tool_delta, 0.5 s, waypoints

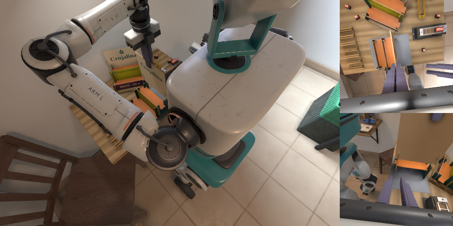R 56 615 569, -59 57 -57, -70 0 72, 22. L -112 479 523, 1 100 0, 72 -1 70, 2. Base. Camera 772, -4 87 49, 100 4 0

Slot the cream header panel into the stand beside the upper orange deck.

R500500500 L500500553501500500498
